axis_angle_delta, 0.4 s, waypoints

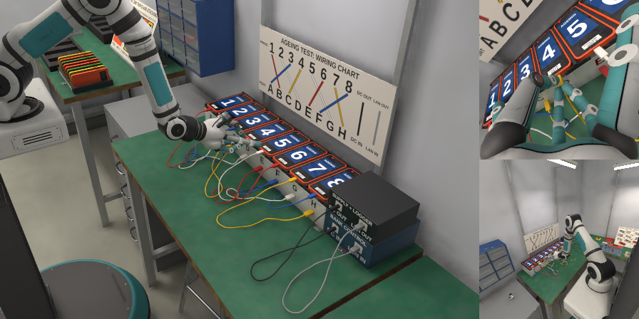R 663 -199 112, 89 -4 -45, -45 3 -89, 9, tips 0 -13 146, 111 -36 131, 8 10 146, -8 10 146, -109 -36 132. Base. Camera 34 -1236 861, 43 71 -57, 85 -52 -1

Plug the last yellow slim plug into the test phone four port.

position: -0.3 -0.1 0.2; rotation: 0.02 0.99 0.17 1.4; gripper: 1.9; thumb: 0.0 -0.5 0.0; index: 0.3 -0.1 -0.3; middle: 0.2 0.7 0.0; ring: -0.3 0.4 0.0; little: -0.3 -0.1 -0.3
base: 0.0 -0.1 0.0
